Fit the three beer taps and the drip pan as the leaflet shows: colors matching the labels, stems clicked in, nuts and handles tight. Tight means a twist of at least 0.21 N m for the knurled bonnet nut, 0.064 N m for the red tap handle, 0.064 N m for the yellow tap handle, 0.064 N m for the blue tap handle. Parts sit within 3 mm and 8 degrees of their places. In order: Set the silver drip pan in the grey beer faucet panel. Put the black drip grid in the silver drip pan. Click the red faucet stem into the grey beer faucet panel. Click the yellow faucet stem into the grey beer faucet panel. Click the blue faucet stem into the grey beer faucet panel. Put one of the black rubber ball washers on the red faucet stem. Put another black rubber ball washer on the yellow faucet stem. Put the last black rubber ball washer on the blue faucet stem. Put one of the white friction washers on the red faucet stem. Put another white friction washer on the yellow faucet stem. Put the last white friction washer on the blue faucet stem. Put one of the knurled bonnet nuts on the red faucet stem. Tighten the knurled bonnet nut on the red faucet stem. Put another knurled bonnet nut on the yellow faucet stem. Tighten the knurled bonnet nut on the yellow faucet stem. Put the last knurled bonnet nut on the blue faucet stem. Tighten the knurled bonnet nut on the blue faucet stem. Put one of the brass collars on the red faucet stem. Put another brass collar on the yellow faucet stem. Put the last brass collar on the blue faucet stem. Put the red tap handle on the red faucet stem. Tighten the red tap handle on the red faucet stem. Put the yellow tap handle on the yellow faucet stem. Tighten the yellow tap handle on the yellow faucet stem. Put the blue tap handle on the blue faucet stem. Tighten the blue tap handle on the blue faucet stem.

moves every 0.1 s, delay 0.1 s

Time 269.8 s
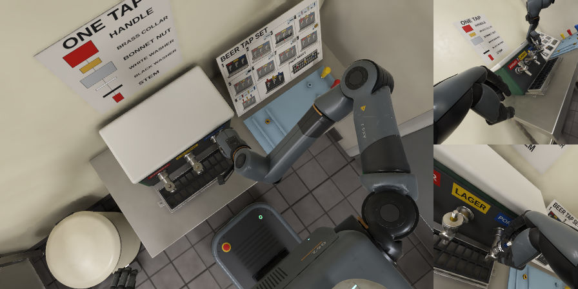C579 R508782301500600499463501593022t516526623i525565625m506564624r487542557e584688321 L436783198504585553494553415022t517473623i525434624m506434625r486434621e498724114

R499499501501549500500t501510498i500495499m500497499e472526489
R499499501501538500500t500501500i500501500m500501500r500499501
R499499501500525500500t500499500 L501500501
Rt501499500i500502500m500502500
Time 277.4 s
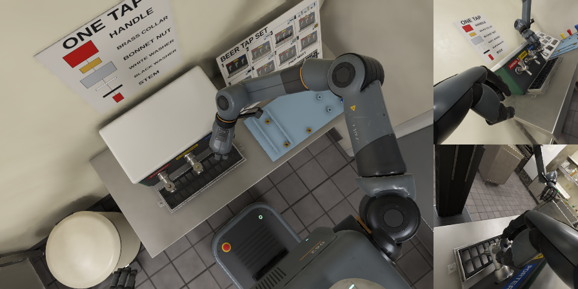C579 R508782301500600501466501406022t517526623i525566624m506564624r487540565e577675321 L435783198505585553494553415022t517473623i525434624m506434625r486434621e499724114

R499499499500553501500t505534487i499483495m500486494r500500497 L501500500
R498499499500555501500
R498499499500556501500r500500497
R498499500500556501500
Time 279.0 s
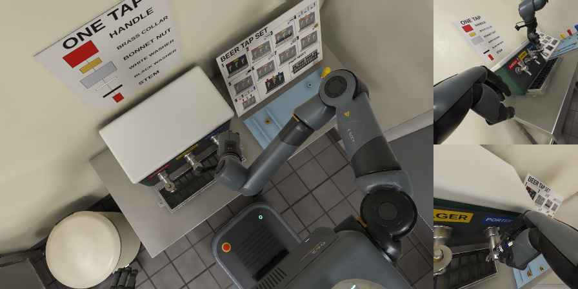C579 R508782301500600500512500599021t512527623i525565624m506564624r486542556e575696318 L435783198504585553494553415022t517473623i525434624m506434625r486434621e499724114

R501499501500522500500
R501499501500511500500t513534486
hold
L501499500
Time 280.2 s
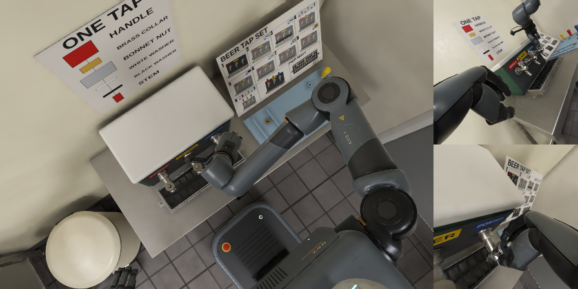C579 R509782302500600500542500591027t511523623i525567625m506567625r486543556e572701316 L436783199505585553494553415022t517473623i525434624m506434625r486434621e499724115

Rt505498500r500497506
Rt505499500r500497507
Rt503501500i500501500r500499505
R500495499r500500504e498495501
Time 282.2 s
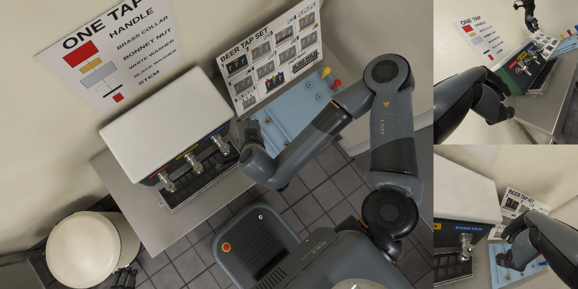C579 R521760305500600500500500600032t516522623i526571625m506571625r487540567e596680321 L435783198505585553494553415022t517473623i525434624m506434625r486434621e499724114

Rt500499501i500502501
Rt500492502i501510502m500491495
Rt500480502i502522502m500478479
Rt501471499i503528499m500474460
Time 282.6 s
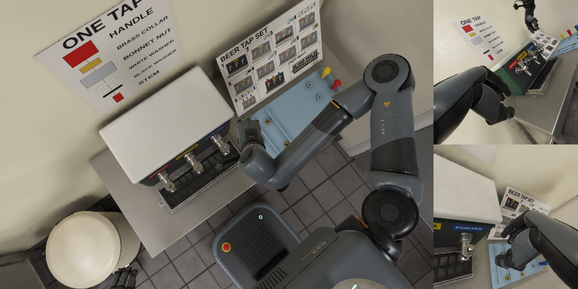C579 R521759305500600500500500600037t516517625i526577626m506565621r487540567e596680321 L436783198505585553494553415022t517473623i525434624m506434625r486434621e499724114

Rt500474497i502523497m500483461
Ri501513497
Rt500493498m500499491
Rm500500495
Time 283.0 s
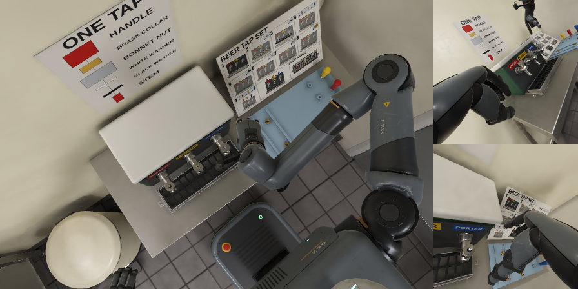C579 R521759305500600500500500600068t516489622i529605624m506543579r487540567e596680321 L436783198505585553494553415022t517473623i525434624m506434625r486434621e499724114

Rm500501496
R502503502500499500500t500504501i499495501
R506509506500497500500t500510501i499489501
R511518513500495500500t500510501i499488501
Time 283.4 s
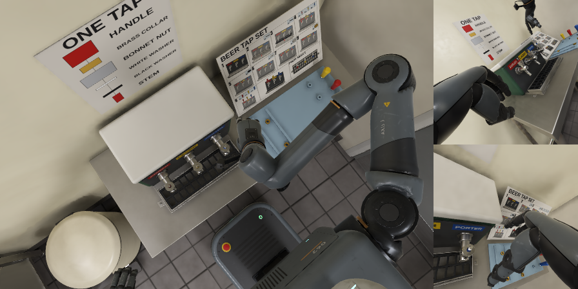C579 R522761305500600500498500600066t517490623i529602625m506544575r487540567e596680321 L435783198505585553494553415022t517473623i525434624m506434625r486434621e499724114

R517527519500493500500t500511500i499488496
R521533522500492500500t500511495i499488490
R523537524500491501500t500513487i499488485e525503494
R524538525500490501500t500512485i499489488e522500494
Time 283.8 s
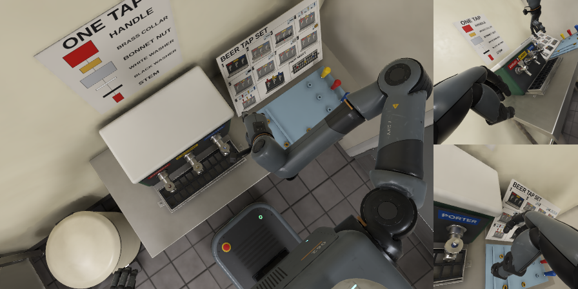C579 R529773314501600500488500599041t517506621i527583618m506544575r487540567e605682319 L436783198505585553494553415022t517473623i525434624m506434625r486434621e499724114

R524538526500490500500t500510489i499490494
R524538526500490500500t500510495i499490498
R524539525500490500500t500510499i499495500
R524538525500490501500t500504500i499495500
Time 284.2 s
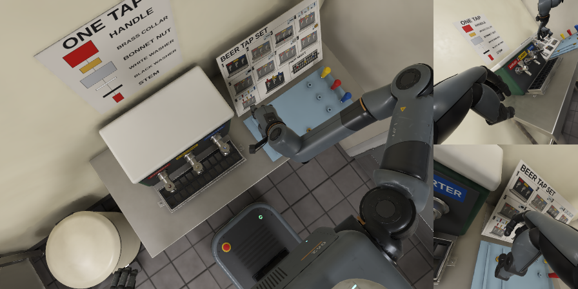C579 R540790324501600500473500596021t517519608i526570609m506544575r487540567e613683317 L435783198505585553494553415022t517473623i525434624m506434625r486434621e499724114

R524538525500490501500
R521539522500491501500t500500499e502512498
R516540517500493500500t500502500
R509535511500496500500t500503500
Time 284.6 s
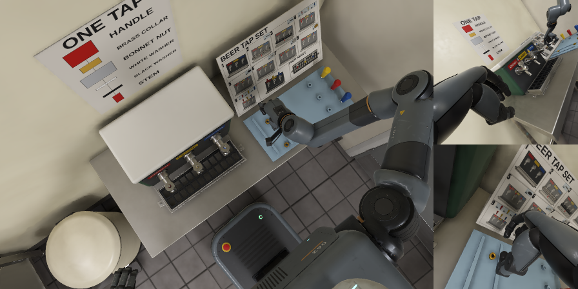C579 R550807334500600500459500591016t517523608i526567609m506544575r487540567e616688315 L436783198504585553494553415022t517473623i525434624m506434625r486434621e499724114

R504525505t500499500i500499499
R501514501t501502499i500496498m500500499r500500499
R500506500t500502500i500500499m500500501r500500501
Rt500502500i500501501m500500501r500500501
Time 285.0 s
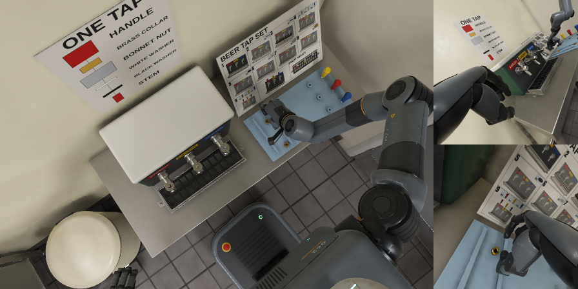C579 R551816336500600500457500590013t517525607i526565608m506544574r487540566e614696314 L436783198505585553494553415022t517473623i525434624m506434625r486434621e499724114

Ri500502501
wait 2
Rr500500499
R501499500
hold
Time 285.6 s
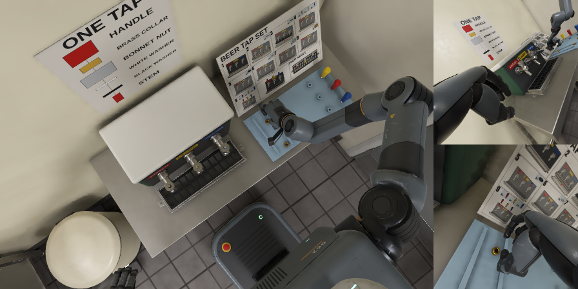C579 R551816336500600500457500591013t517526608i526566609m506544575r487540567e614696314 L436783198505585553494553415022t517473623i525434624m506434625r486434621e499724114

hold
hold
R500508500
R501516499
R501518499
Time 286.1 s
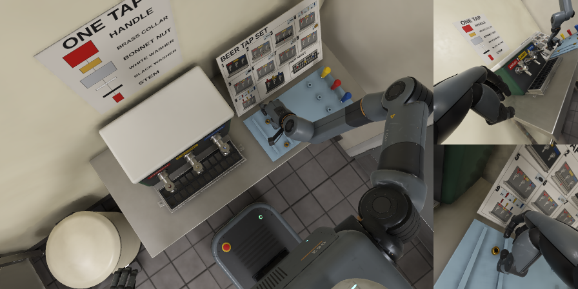C579 R551818336500600500458500591013t517526608i526566609m506544575r487540566e614697314 L436783198505585553494553415022t517473623i525434624m506434625r486434621e499724114

R500516499e493511499
R500513499
R500511500
R500506500
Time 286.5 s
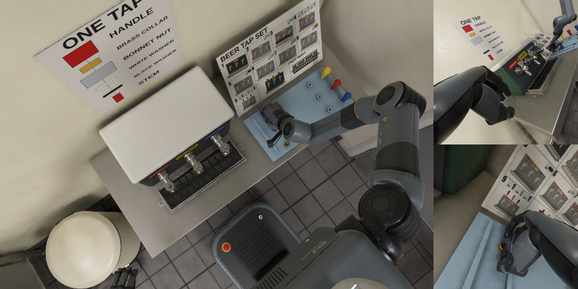C579 R552825336500600500458500591013t517526608i526566609m506544575r487540566e611702314 L436783198505585553494553415022t517473623i525434624m506434625r486434621e499724114

R500502500
hold
Rt500505500i500495500
hold
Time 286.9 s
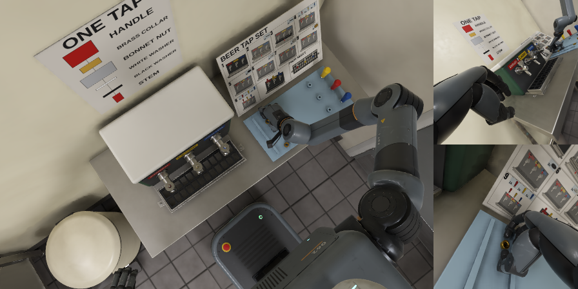C579 R552826336500600500458500591012t517526607i526566609m506544575r487540566e611704313 L436783198505585553494553415022t517473623i525434624m506434625r486434621e499724114

hold
Ri499495500
Rt500499500i500498500
Ri500499499m500500499
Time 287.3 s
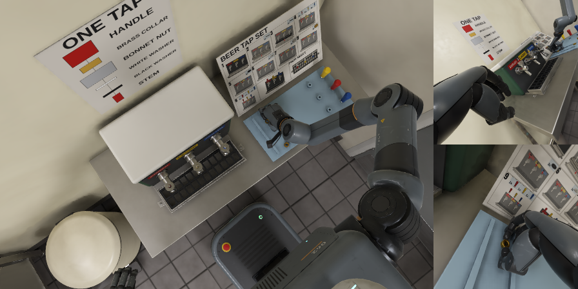C579 R552826336500600500458500591005t517530607i525560609m506544575r487540566e611704313 L436783198505585553494553415022t517473623i525434624m506434625r486434621e499724114

Rt501501499i500498498m500500497r500500497
Rt501502499
Rt501504499i500496499m500500497r500500497
R500500500m500500497r500500497
